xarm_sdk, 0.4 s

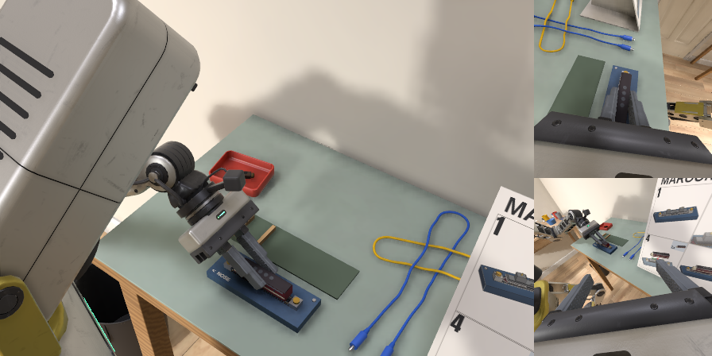R 308 -289 199, 40 82 -41, 90 -44 0, 110. L 362 99 41, 25 -75 -61, -95 -31 0, 19. Base. Camera 71 -372 759, 40 61 -69, 82 -57 -3
right.set_servo_cartesian([307.7, -288.8, 199.0, -179.7, -65.8, 63.7])
right.set_gripper_position(850)
left.set_servo_cartesian([362.2, 98.7, 41.1, -179.8, -52.6, -71.9])
left.set_gripper_position(146)
base.move(0.0, 0.0, 0.0)

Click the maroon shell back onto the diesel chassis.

right.set_servo_cartesian([308.0, -288.8, 198.9, -179.6, -65.7, 63.6])
left.set_servo_cartesian([362.2, 98.7, 39.1, -180.5, -52.3, -71.4])
left.set_gripper_position(247)
base.move(-0.1, 0.0, 0.0)
